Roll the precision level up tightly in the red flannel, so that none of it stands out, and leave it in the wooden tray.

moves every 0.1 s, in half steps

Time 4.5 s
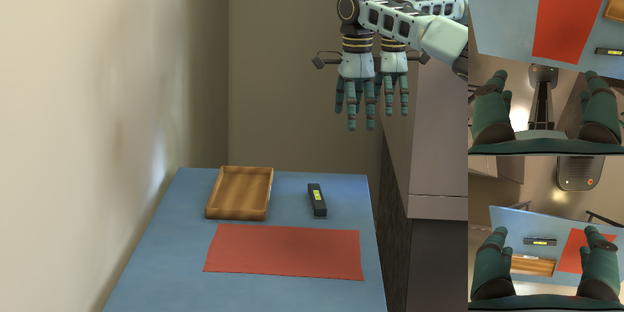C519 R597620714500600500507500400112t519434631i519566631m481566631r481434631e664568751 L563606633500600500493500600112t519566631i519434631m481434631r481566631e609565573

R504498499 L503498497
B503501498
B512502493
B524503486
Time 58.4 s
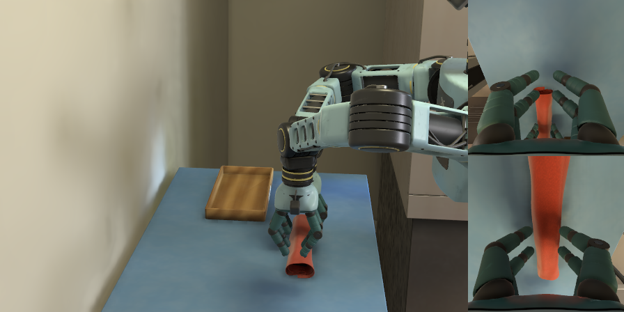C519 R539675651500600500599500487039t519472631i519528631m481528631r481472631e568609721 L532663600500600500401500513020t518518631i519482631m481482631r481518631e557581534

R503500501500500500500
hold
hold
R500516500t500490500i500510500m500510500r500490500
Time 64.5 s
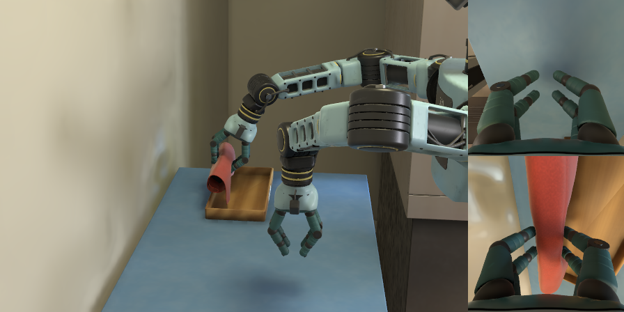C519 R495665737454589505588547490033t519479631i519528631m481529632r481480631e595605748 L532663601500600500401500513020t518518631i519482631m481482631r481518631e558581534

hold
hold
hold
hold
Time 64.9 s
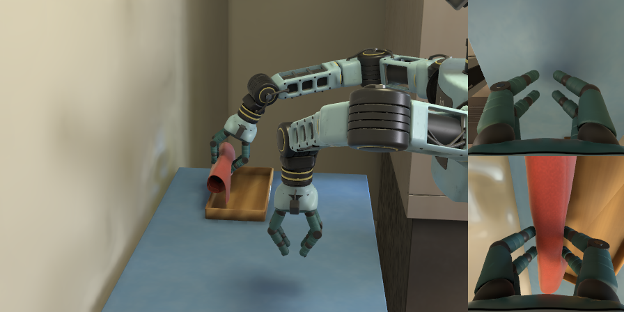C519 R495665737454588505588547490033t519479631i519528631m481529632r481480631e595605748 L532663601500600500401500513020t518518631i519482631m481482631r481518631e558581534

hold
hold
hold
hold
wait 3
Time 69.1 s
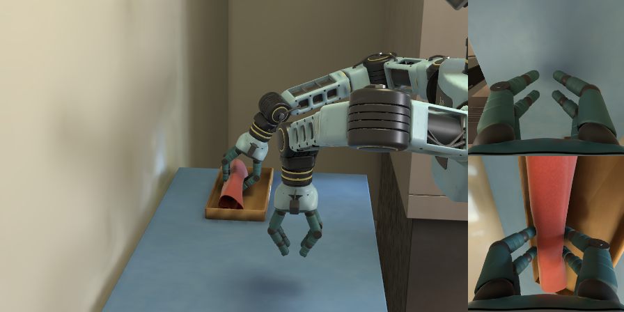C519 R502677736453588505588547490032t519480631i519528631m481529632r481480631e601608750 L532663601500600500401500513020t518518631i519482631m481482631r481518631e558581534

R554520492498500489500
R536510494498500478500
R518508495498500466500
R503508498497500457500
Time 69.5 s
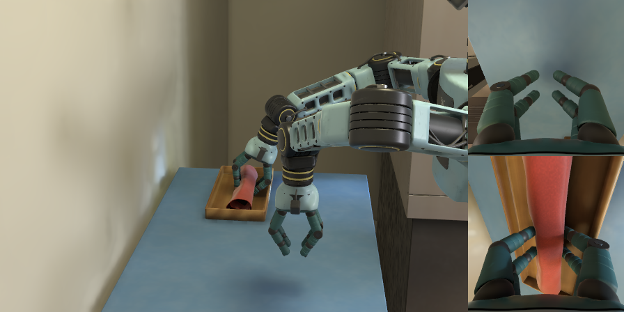C519 R510681735462592504592538490033t519479631i519527631m481528631r481479631e602608751 L532663600500600500401500513020t518518631i519482631m481482631r481518631e557581534

R497508499495500454500t500525489
R497506499493500452500
R498504497494500457500
R500502496495500463500
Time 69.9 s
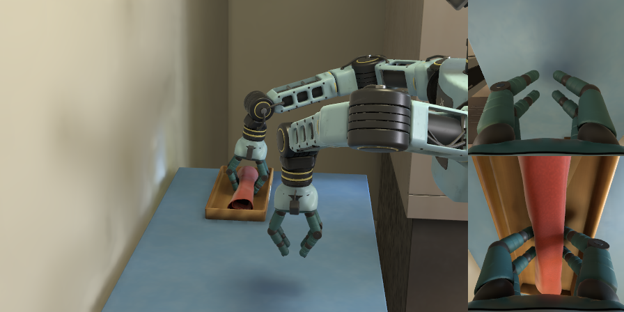C519 R509682736487599501599513489032t519478631i519527631m481528631r481479631e591609745 L532663600500600500401500513020t518518631i519482631m481482631r481518631e557581534

R501502497497500473500
R503502498499500484500
hold
hold
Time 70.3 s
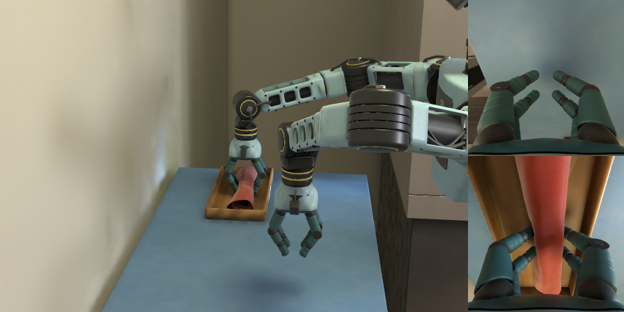C519 R509682735499600500599501489032t519478631i519527631m481528631r481479631e585610741 L532663600500600500401500513020t518518631i519482631m481482631r481518631e557581534

hold
hold
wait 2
R503498498t500524490i500464484m500462483r500535481
R503494498t500513495i500475492m500474491r500522490
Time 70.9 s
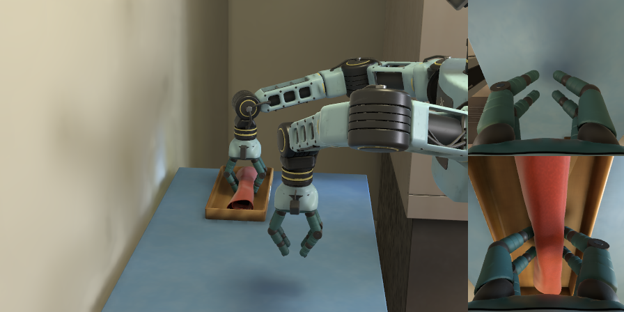C519 R509682735499600500599501489032t519478630i519527631m481528631r481479631e585610740 L532663600500600500401500513020t518518631i519482631m481482631r481518631e558581534

R503480498t500497500i500496499m500494499r500500499
R503458498t500487501i500507500m500506500r500487500e499480503
R505424497t500486501i500509500m500508500r500485500e502468506
R508394497t500488500i500511500m500510499r500485499e506456510
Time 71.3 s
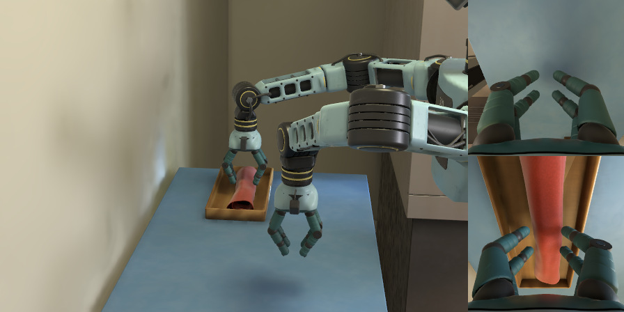C519 R509674735499600500599501489050t519466631i519532631m481533631r481468631e585607741 L532663601500600500401500513020t518518631i519482631m481482631r481518631e558581534

R515380498t500496500i500505501m500505500r500493500
R521378496i500502500m500501500r500498500
R521398496r500501500
R519424497t500501500i500499500
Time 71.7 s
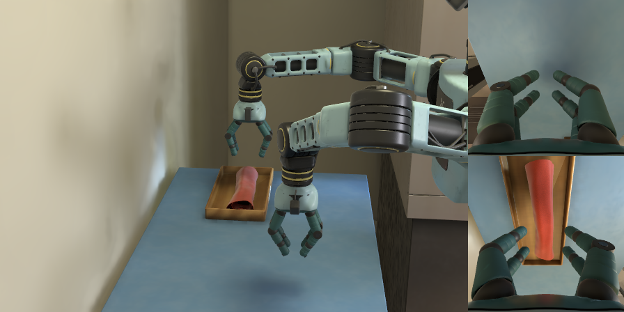C519 R512655735499600500599501489055t519464631i519536631m481535631r481464631e589600744 L532663600500600500401500513020t518518631i519482631m481482631r481518631e558581534

R514454496r500501500
hold
hold
hold
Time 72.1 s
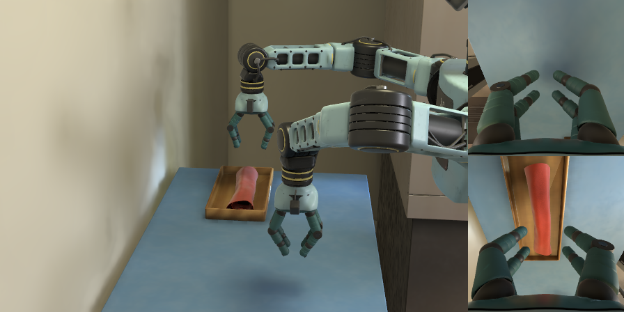C519 R513651735499600500599501489054t519465631i519535631m481535631r481465631e590598745 L532663600500600500401500513020t518518631i519482631m481482631r481518631e558581534

hold
hold
hold
hold
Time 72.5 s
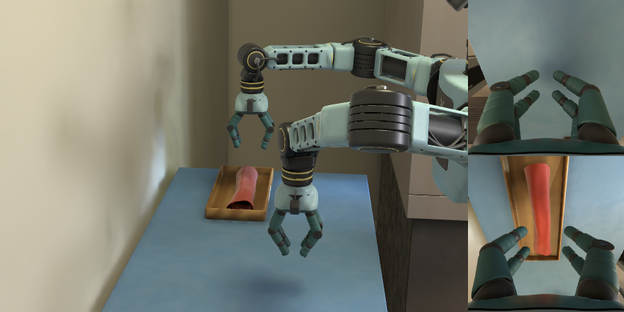C519 R513651735500600500599500489054t519465631i519535631m481535631r481465631e590598745 L532663600500600500401500513020t518518631i519482631m481482631r481518631e558581534

hold
hold
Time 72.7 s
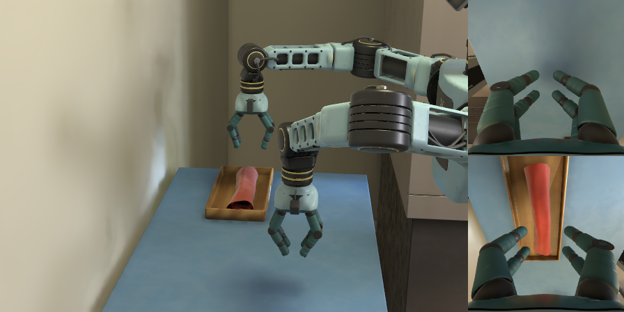C519 R513651735500600500599500489054t519465631i519535631m481535631r481465631e590598745 L532663600500600500401500513020t518518631i519482631m481482631r481518631e558581534

R503498498
done
